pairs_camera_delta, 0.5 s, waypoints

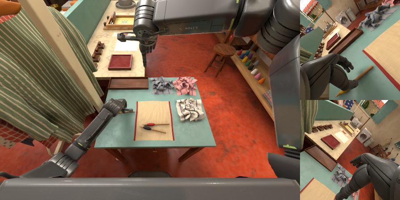R -20 -182 506, 0 58 81, 0 -81 58, 81, tips 13 -10 103, 18 89 104, 3 90 105, -11 90 102, -24 88 86. L -163 59 751, 1 58 81, 5 81 -58, 29, tips 13 -18 105, 20 -60 105, 5 -61 106, -8 -33 56, -18 -33 50. Base. Head 0 54. Camera 1500, 0 -58 -82

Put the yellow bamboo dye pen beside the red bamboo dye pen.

R: position x=+0 y=+0 z=+0 | L: position x=-16 y=+15 z=+29 rotation rx=+0.2 ry=-0.6 rz=-0.2 thumb thumb_x=+0 thumb_y=+0 thumb_z=+0 index index_x=+0 index_y=+0 index_z=+0 middle middle_x=+0 middle_y=+0 middle_z=+0 ring ring_x=+0 ring_y=+0 ring_z=+0 little little_x=+0 little_y=+0 little_z=-1 | base forward=+0 left=+0 turn_left=+0.0 | head pan=+0.1 tilt=+0.0
